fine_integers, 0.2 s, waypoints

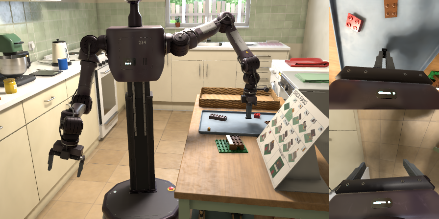R 528 -302 -16, -1 -27 -96, 8 96 -27, 110. L 139 597 49, 0 0 -100, 100 -8 0, 8. Base. Camera 1653 50 623, -94 6 -33, 6 100 -2
52834,-30176,-1609,-1209,-31077,4236,11000,13906,59690,4916,-23051,-21313,-13,842,0,0,0

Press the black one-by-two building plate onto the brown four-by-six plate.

52820,-30206,-1617,-1210,-31081,4212,11000,15646,58457,6325,-24255,-19944,4,33,-5,1,3
